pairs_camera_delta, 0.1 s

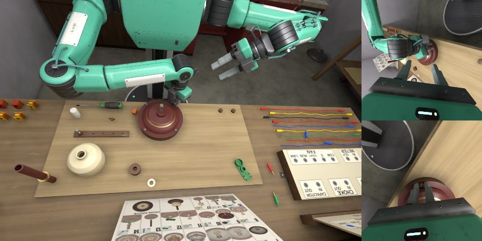R -25 -83 763, -14 49 86, 75 62 -24, 16. L 139 -179 600, -80 35 48, 59 36 72, 56. Base. Camera 694, 15 -49 -86

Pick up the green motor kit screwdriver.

R: position x=-14 y=-16 z=-28 rotation rx=-0.4 ry=+1.4 rz=+2.6 | L: position x=+0 y=+0 z=+0 | base forward=+0 left=+0 turn_left=+0.0
